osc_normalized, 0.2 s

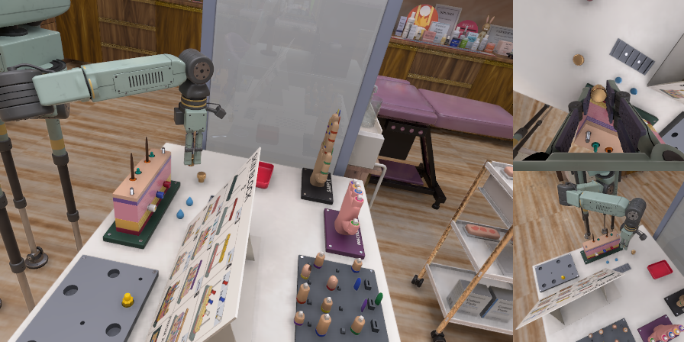R 691 -30 128, 0 0 -100, 55 -83 0, 25. Camera 986 -801 622, -12 84 -53, 96 23 14

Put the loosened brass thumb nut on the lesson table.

[0.022, 0.008, -0.073, -0.003, 0.006, -0.615, 0.64]
